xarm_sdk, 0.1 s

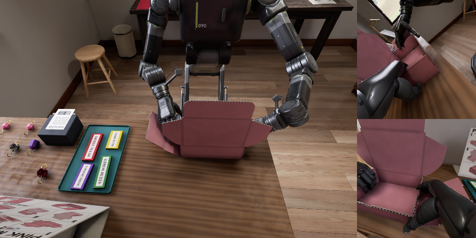R 482 -113 839, 14 56 -82, 99 -7 13, 96, tips 15 -12 123, 23 103 125, 2 108 125, -13 107 121, -27 101 104. L 515 113 796, 3 -20 -98, 2 98 -20, 3, tips 16 -42 121, 22 -60 124, 4 -60 124, -12 -62 121, -29 -64 109. Base. Camera 1008 -70 1454, -67 -8 -74, -7 100 -4
right.set_servo_cartesian([482.4, -112.9, 838.7, 171.1, -34.0, 91.2])
right.set_gripper_position(850)
right.move_thumb(15.0, -12.0, 123.1)
right.move_index(22.7, 103.5, 125.0)
right.move_middle(2.2, 108.2, 124.8)
right.move_ring(-12.8, 106.6, 121.5)
right.move_little(-27.2, 101.1, 103.9)
left.set_servo_cartesian([515.0, 113.2, 795.6, -168.2, 2.0, 179.3])
left.set_gripper_position(28)
left.move_thumb(16.3, -41.7, 120.6)
left.move_index(21.8, -59.6, 124.4)
left.move_middle(4.0, -60.1, 124.0)
left.move_ring(-12.4, -62.0, 120.6)
left.move_little(-28.5, -64.0, 109.4)
base.move(0.0, 0.0, 0.0)

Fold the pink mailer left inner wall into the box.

right.set_servo_cartesian([483.5, -112.3, 837.3, 171.2, -34.0, 91.2])
right.move_thumb(15.0, -12.0, 123.4)
right.move_index(19.7, 107.1, 123.6)
right.move_middle(5.2, 104.7, 125.9)
right.move_ring(-13.0, 106.1, 121.3)
right.move_little(-27.8, 104.2, 102.1)
left.set_servo_cartesian([514.0, 114.4, 784.7, -168.2, 1.1, 179.7])
left.set_gripper_position(0)
left.move_thumb(18.0, -59.1, 113.3)
left.move_index(20.6, -46.2, 119.1)
left.move_middle(4.3, -54.6, 122.0)
left.move_ring(-12.4, -61.7, 120.5)
left.move_little(-26.9, -60.2, 108.3)
base.move(0.0, -0.1, 0.0)
